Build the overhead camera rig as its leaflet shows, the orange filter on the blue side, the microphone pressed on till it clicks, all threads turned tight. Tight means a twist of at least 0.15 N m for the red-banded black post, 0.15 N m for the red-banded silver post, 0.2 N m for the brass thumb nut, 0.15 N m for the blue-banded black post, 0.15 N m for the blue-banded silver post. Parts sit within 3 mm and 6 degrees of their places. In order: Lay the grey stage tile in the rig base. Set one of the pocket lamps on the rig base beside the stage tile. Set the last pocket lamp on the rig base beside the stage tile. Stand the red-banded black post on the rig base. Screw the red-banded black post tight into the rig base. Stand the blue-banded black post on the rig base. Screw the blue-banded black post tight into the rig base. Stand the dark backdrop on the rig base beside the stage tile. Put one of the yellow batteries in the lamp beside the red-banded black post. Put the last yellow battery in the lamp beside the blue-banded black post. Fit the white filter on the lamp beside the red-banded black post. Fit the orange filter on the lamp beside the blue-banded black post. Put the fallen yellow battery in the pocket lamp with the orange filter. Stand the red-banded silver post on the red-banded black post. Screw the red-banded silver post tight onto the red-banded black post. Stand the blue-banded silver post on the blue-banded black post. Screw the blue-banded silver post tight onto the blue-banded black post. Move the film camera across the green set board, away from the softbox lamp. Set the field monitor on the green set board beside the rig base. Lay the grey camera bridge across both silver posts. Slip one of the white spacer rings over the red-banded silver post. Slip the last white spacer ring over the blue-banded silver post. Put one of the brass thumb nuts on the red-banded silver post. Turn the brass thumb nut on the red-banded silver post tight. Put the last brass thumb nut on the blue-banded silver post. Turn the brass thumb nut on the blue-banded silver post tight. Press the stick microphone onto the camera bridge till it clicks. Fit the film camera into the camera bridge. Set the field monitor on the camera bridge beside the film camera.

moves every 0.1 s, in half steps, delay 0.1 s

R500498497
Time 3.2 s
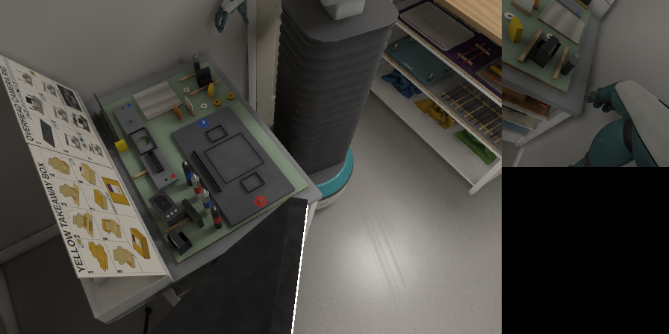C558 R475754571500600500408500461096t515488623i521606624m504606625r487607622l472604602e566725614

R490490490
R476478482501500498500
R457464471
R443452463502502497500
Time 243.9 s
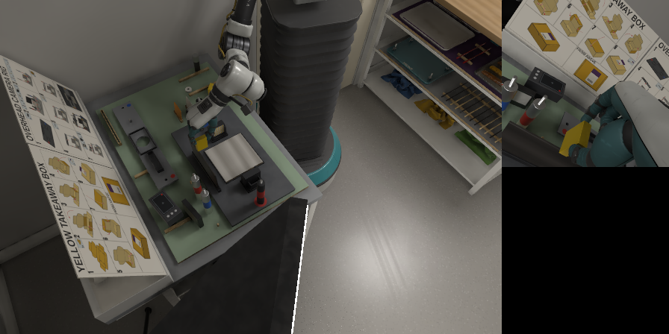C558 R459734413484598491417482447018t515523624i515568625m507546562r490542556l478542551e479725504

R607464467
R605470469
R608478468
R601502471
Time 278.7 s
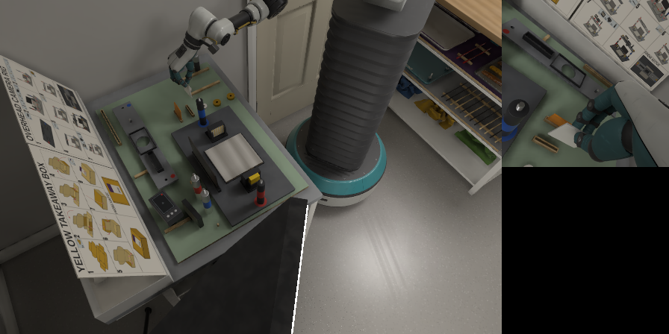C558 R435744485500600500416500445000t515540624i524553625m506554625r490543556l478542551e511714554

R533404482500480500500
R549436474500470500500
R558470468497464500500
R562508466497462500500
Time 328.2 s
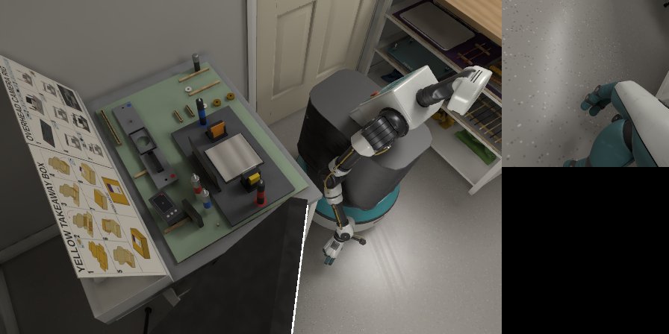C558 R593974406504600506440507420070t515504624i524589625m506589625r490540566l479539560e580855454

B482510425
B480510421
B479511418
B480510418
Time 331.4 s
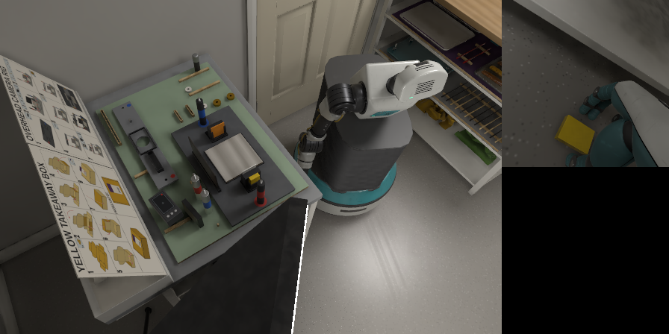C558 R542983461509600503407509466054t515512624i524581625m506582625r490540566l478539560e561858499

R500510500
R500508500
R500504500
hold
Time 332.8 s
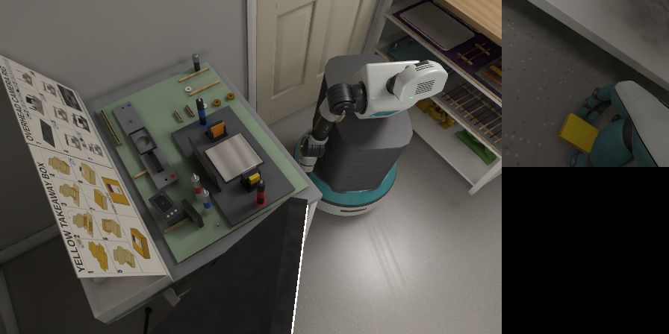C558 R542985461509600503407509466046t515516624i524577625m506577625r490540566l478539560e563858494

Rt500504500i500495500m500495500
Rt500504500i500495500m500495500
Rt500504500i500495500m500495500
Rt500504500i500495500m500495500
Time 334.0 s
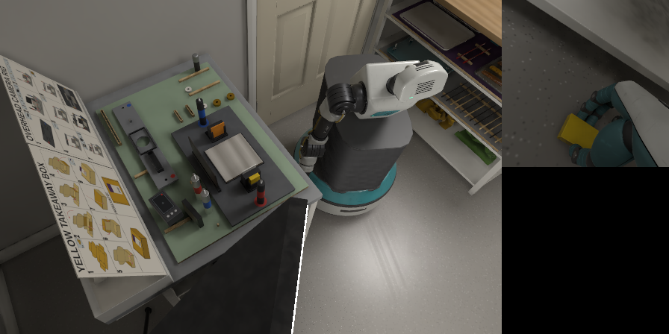C558 R542985461509600503407509465030t515524624i524568625m506569625r490540562l479540556e563858494

Rr500500497l500500498
hold
Rr500501498l500501498
R500494500
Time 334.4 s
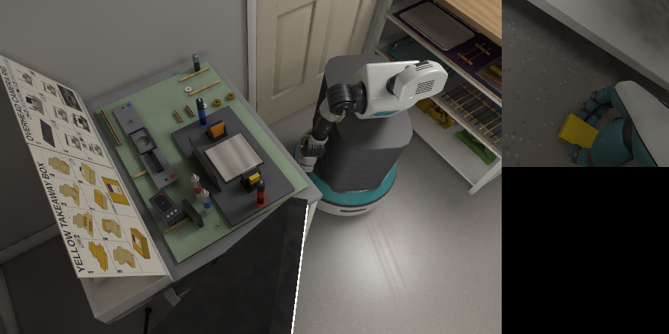C558 R542985461509600503407509465030t515524624i524568625m506568625r490540559l479540553e563858493

R499486502
R499474502t501521494r499501498l500501499
R499468502
R500466500
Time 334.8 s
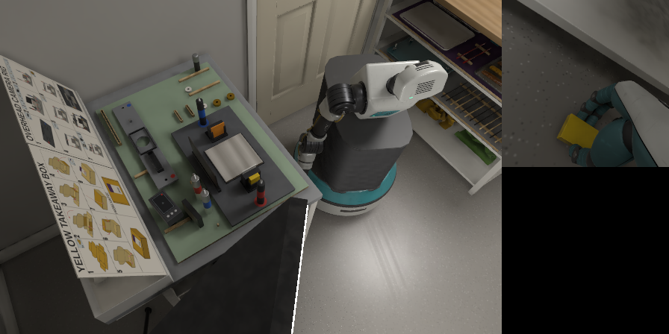C558 R542983461509600503407509466030t515524624i524568625m506568625r490541557l478541552e561858498

R500468500r500502499l500500499
R502468501
R500468500
R500470500
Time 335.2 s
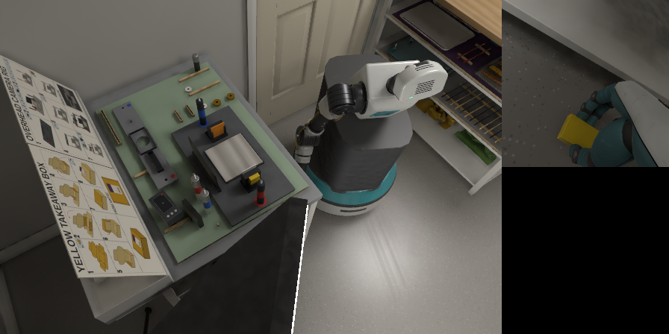C558 R543977461509600503407509466030t515524624i524568625m506569625r490543556l478541551e558856507

R500478500
hold
hold
R500498500
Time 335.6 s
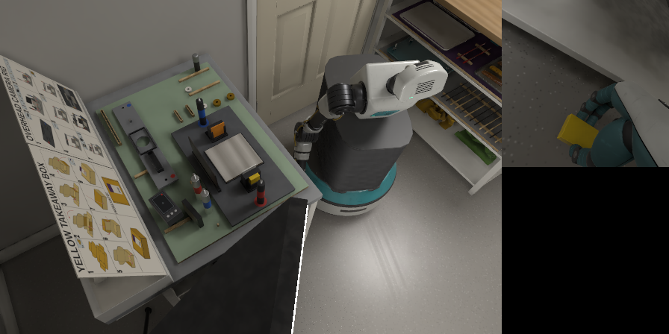C558 R542974461509600503407509466030t515524624i524568625m506569625r490543556l478541551e557854511

hold
R496506499
R488520496
R485532494
R483534492
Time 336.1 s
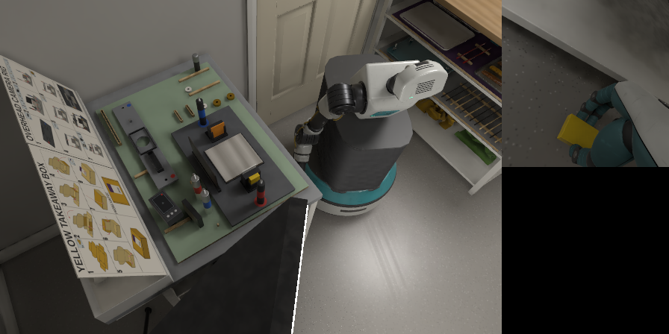C558 R541976461509600503407509466030t515524624i524568625m506569625r490543556l478541551e557855509

R488530496
R492522497
R497516498
R497514500500500503500
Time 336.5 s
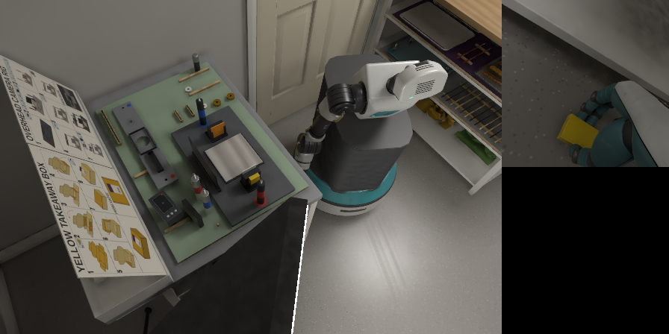C558 R539983460509600503407509465030t515524624i524568625m506569625r490543556l478541551e559857498

R500510500t501511498i499494499m500495499
Rt500499500i500499500m500499500
Rt500498500i500502500m500502500
Rt500496500i500504500m500504500
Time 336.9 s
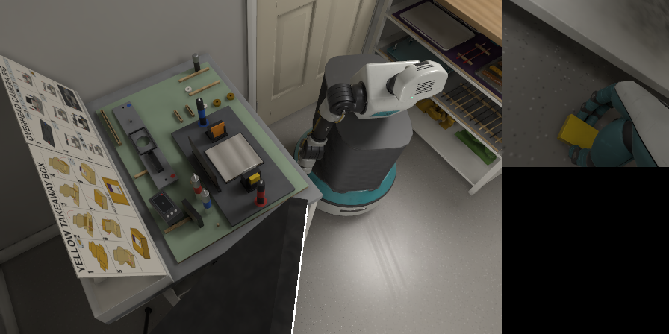C558 R539985460508600503407508465032t515521624i524569626m506569626r490543556l478541551e561858491

Rt500496500i500507500m500507500r500499502l500499501
Rm500505500r500496504l501498505
Rt500499500i500503500r500499505l501499504
Rr500499503
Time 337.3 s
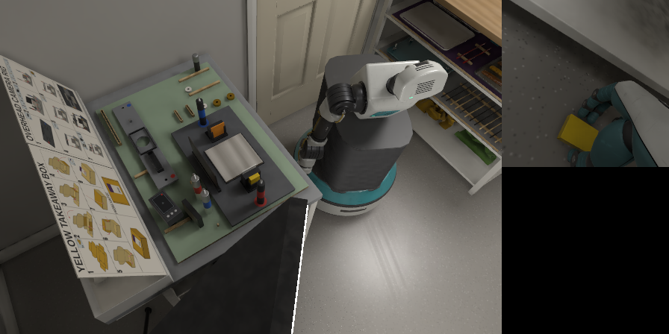C558 R539985460508600503407508465043t515518624i524576626m506576625r490540559l478540554e561858491

Rr500501504l501499504
hold
Rr500501503l500500504
Rr500500502l500500502
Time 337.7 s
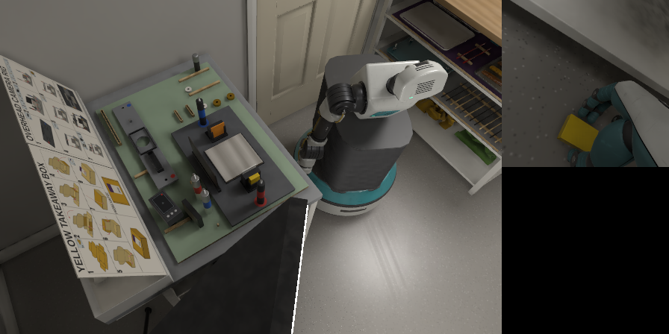C558 R539985460508600503407508465043t515518624i524576626m506576625r490541563l479539558e561858491

hold
Rr500499501
Rr500499501
R500498500499500502500
R502498501498500503500
R503496500498500503500
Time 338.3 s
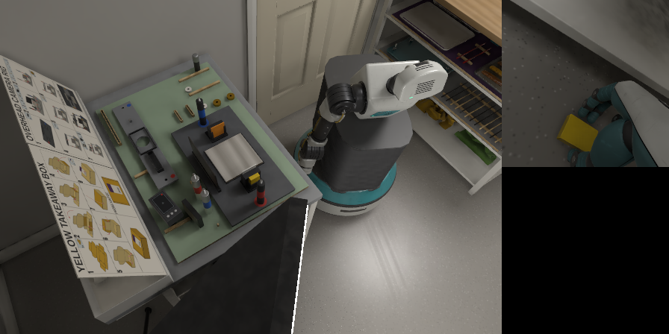C558 R538986460507600503406508465043t515518624i524576625m506576625r490540566l479539560e562858490

R502496501499500504500
R499496502499500504500
R500498500499500504500
R500498500499500504500
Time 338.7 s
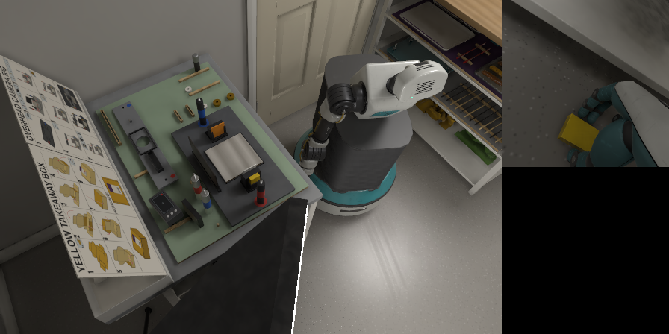C558 R539986460505600502406505465043t515518624i524576625m506576625r490540566l479539560e563858489

R503498500499500504500
R502496501498500503500
R500496500500500500500
R499496502500500500500
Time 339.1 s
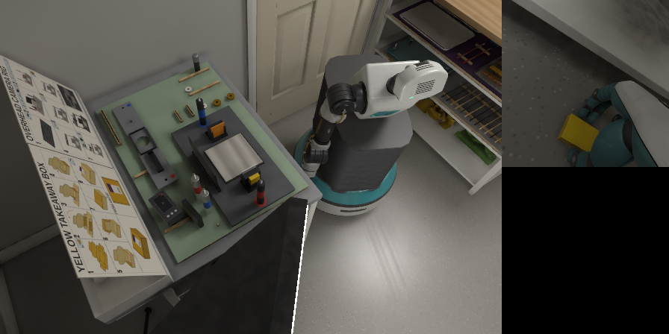C558 R539986460502600501406502465043t515518624i524576625m506576625r490540566l479539560e566858485

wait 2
Rm501500500
hold
Rt500504500i500497500m500497500
R502496501t500505500i500495500m500495500
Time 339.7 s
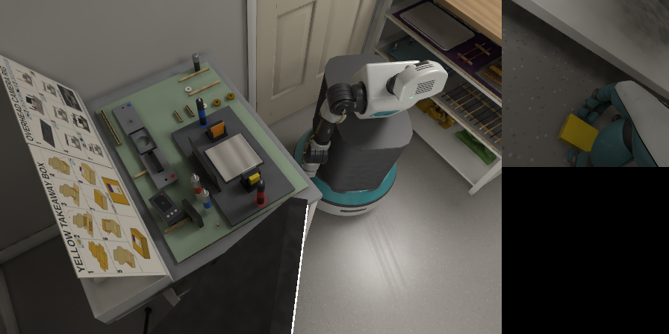C558 R538986460502600501406502465042t515518624i524575625m507576625r490540566l479539560e566858485

Rt500505500i500495500
Rt500504500i500494500m500495500
Rt500504500i500494500m500495500
Rt500499500i500493500m499500500
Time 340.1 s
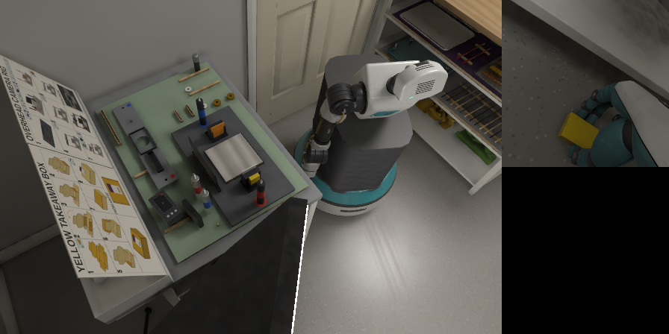C558 R538986460502600501406502465033t515523624i524572626m507570626r490540566l479539560e566858485

Ri499493500m500501500
Ri499492499
Rt500503500i499495499m500498500
Rt501512498i499493498m500494498r500500499l500500499
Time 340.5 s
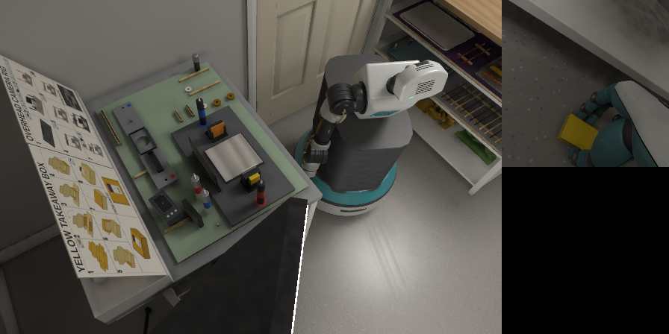C558 R538986460502600501406502465034t515521625i524568626m506571626r490540566l479539560e565858485

R503498500500500500500t502520495i499489497m500491497r500500497l501500497
Rt502523493i498486496m499490496
Rt502522494r500500497l501501497
Ri498486496r500500497l501500497
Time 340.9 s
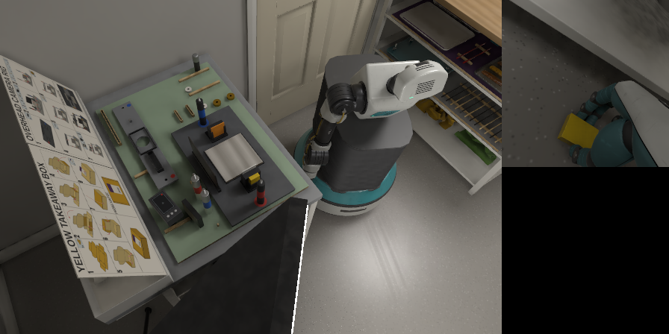C558 R538986460501600501406501465030t514524624i524568626m506569625r490540563l479539557e566858483

Rm500490497l500500498
R503496502r500500497l500500498
hold
Rr500501497l500501498
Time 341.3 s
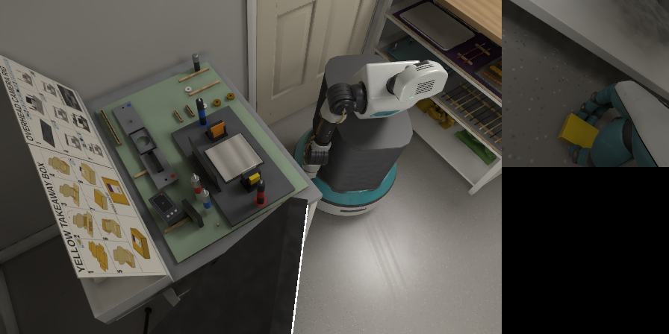C558 R538986460501600501406501465030t514524624i524568626m506569625r490540559l479539554e566858483

hold
hold
R500488500500500500500r499501499l500501499
R500478500
R499468502
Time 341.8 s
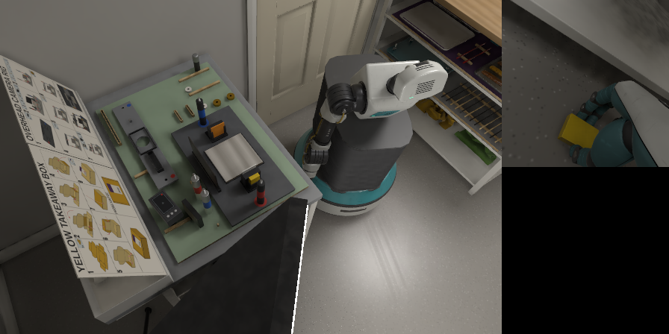C558 R539986460501600501406502466030t514524624i524568626m506569625r490541557l479540552e565859486

R501462498r500501499l500501499
R500456500
R500452500
R500450500
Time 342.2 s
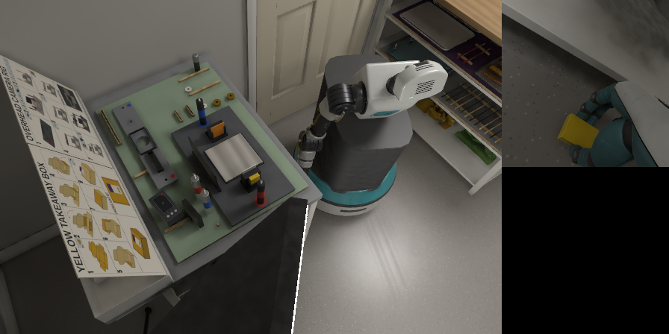C558 R538979460501600501406502466030t514524624i524568626m506568625r490542556l478542551e560857503

R502452501
R500456500498498499500
R502468501
hold
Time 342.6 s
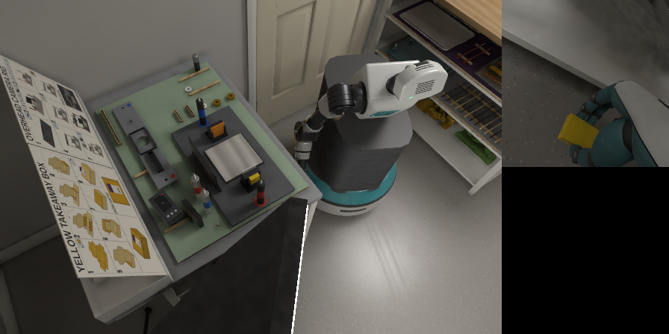C558 R539970460502600501406502465030t514524624i524568626m506568625r490542556l478542551e556854513

R500494500
hold
hold
B500500502
B500500510
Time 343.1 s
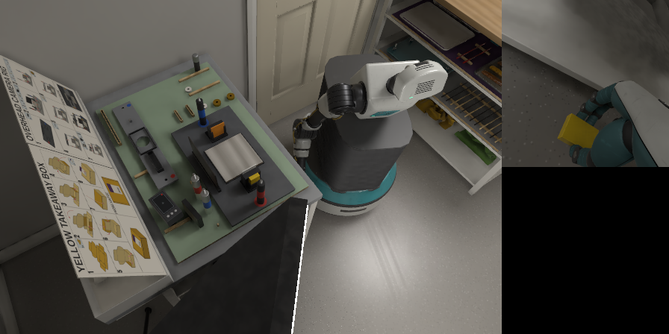C558 R539968460502600501406502465030t514524624i524568626m506568625r490542556l478542551e555853515

B500500523
B500500539
B500500552
B500500564
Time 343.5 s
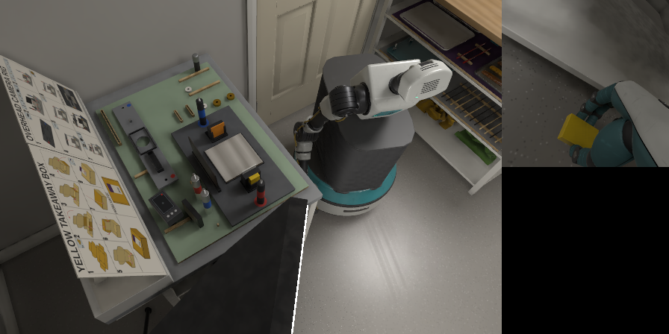C558 R544968454502600501409502458030t514524624i524568626m506568625r490542556l478542551e556853511

B500500572
B500500576
B500500577
B500500574
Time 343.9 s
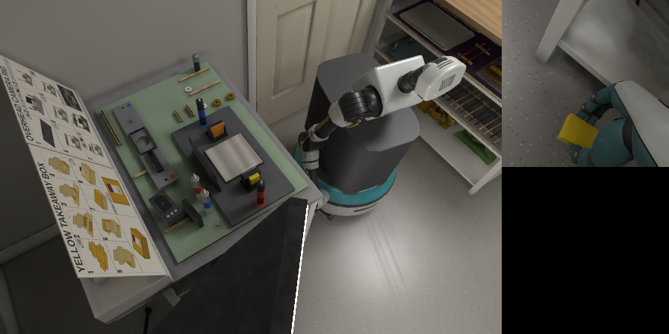C558 R562968440502600501420502440030t514524624i524568626m506568625r490542556l478542551e561853499

B500500570
B500500561
B500500550
B500500537
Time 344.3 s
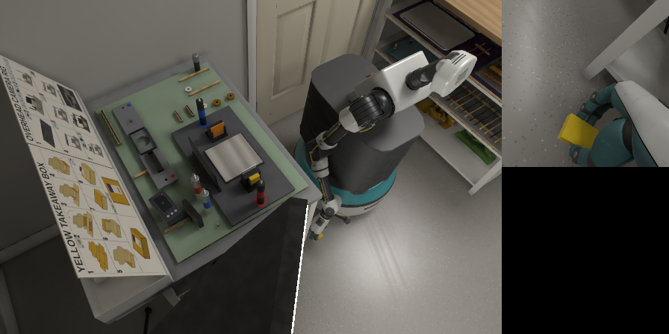C558 R580968430501600501433502426030t514524624i524568626m506568625r490542556l478542551e569853488

B500500521
hold
hold
hold
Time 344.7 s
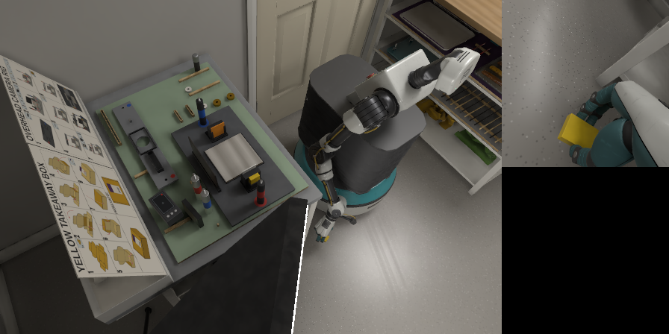C558 R585968428501600501437502422030t514524624i524568626m506568625r490542556l478542551e572853484

hold
R510480490
R521464475
R531444461
R538434456
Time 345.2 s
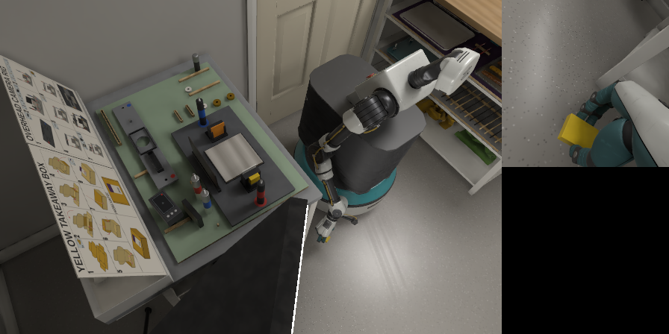C558 R587965426501600501437502423030t514524624i524568626m506568625r490542556l478542551e571853484

R542422454499500502500
R539414454496500502500
R533406462494500505500
R527400473492500507500
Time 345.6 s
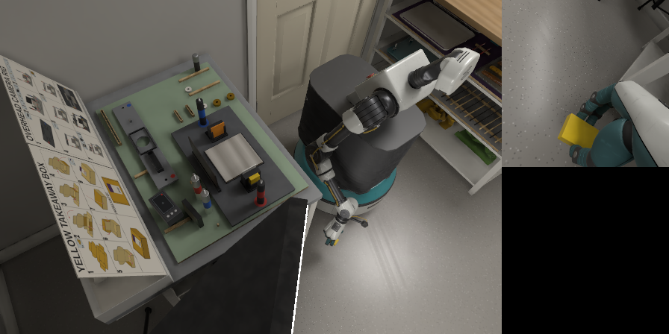C558 R595951417501600500437501423030t514524624i524568626m506568625r490542556l478542551e567851483

R519398484490500510500
R514396491487500510500
R512398494487502510500
R511406496488502509500
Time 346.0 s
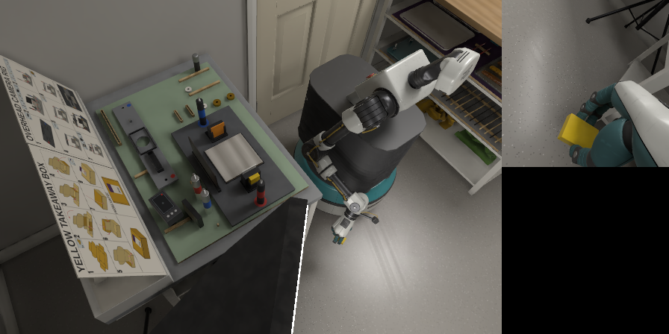C558 R599931413495600494437492423030t514524624i524568626m506568625r490542556l478542551e563849485

R509424494490500507500
R505442496492500507500
R502466497
hold
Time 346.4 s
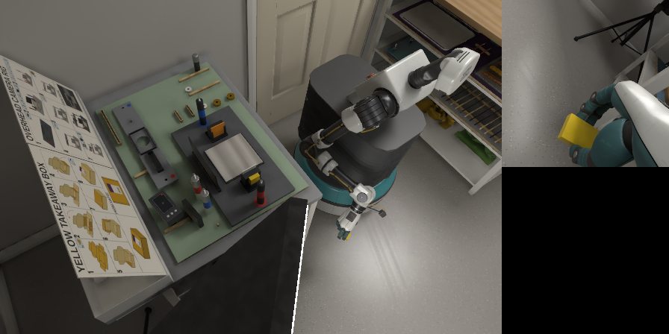C558 R601916411490599487437484424030t514524624i524568626m506568625r490542556l478542551e561847486

hold
hold
hold
R505490476485496496500
R511484451470492493500
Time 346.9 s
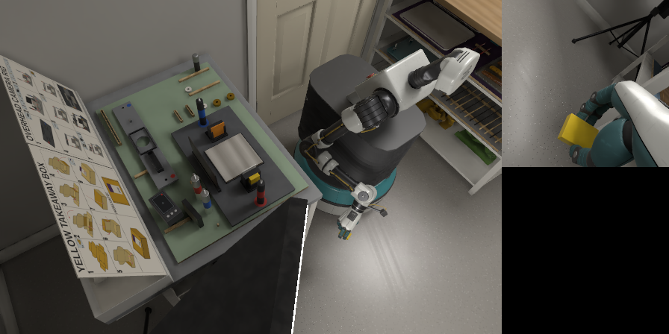C558 R601914411489599487437483424030t514524624i524568626m506568625r490542556l478542551e561847486

R515478439463488490500
R517476443463486490500
R521472445466484489500
R525470449466482489500
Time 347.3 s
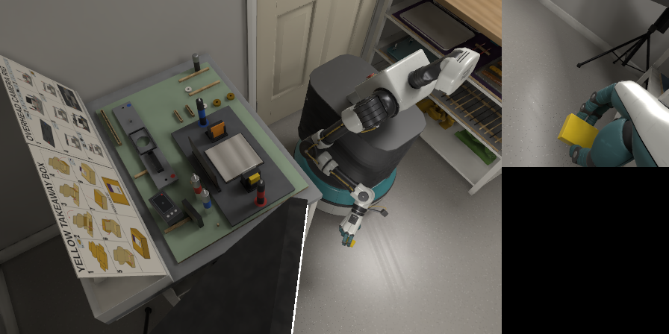C558 R604911399496594465441470425030t514524624i524568626m506568625r490542556l478542551e561847486

R529468451467480488500
R529468457468478489500
R533468462471476489500
R535470469471474489500
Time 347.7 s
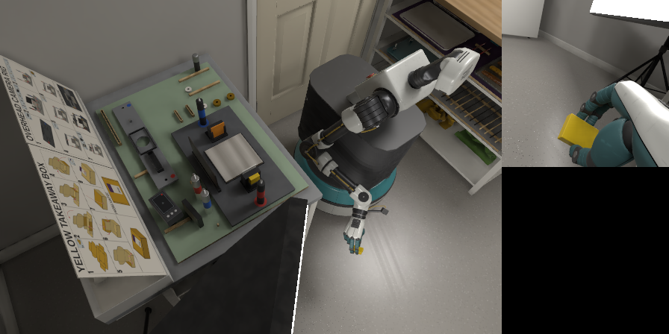C558 R610905389509583446449457426030t514524624i524568626m506568625r490542556l478542551e561847486

R539470474474472488500
R541472478477470488500
R544474485480468490500
R548478493484468491500t503523494i499487497r500501500
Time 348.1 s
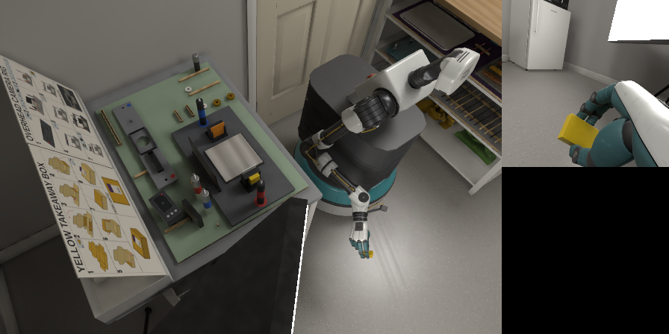C558 R618900382527571435459448425030t514524624i524568626m506568625r490542556l478542551e562848485

R550484503489466492500
R556488509492462491500
R556492519496462492500
R557492524499462494500
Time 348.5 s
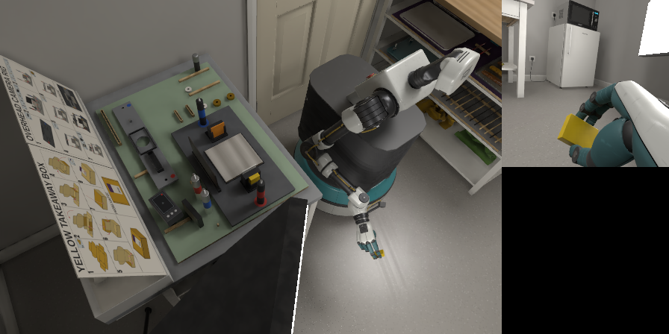C558 R629897382547564439474443422030t514524624i525568626m506568625r490543556l478542551e562848485

R556494532501462496500
R555494536502462494500
R556494542503460492500
R554494545502460494500
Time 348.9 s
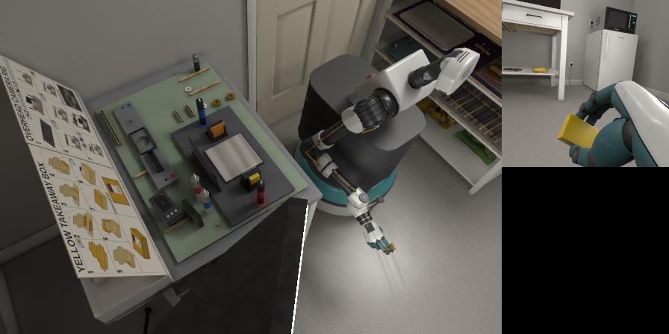C558 R641896388563562453493444417029t514524624i525568626m506568625r490543556l478542551e562848485

R542494541502468497500
R531494533502476497500e507504508
R524492528502480497500e501500498
R524492528502480497500e487494480
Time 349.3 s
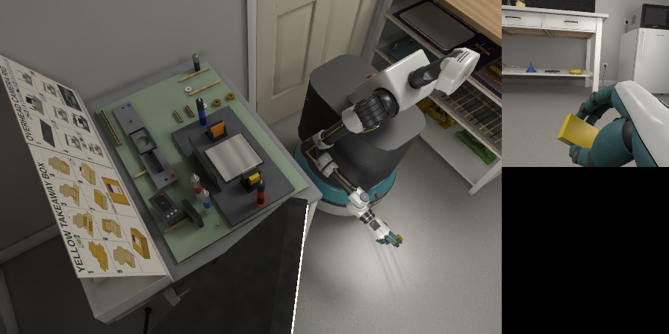C558 R650896397574560470511446417029t514524624i525568626m506568625r490543556l478542551e563848486

R523490529501480498500e473488463
R522494534501476496500e479490467
R524492538501474496500e497498490
R525494546502470494500
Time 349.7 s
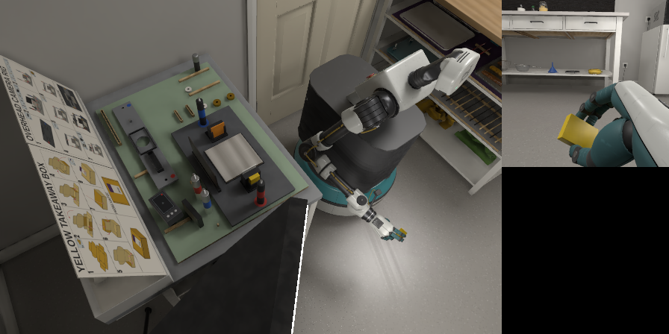C558 R655895403579559482521446418029t514524624i525568626m506568625r490543556l478542551e560847482

R528490556504466495500
R524494562504462498500
R521492563504462498500
R512496561506462502500
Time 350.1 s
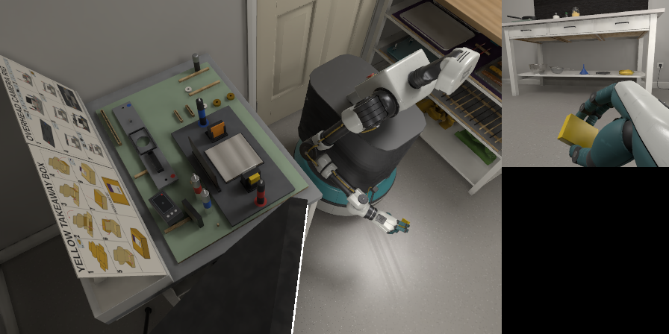C558 R660894414582557502538447424029t514524624i525568626m506568625r490543556l478542551e561848484

R504500555507464508500
R489510544510468517500
R481516533511474526500
R472520521512482531500
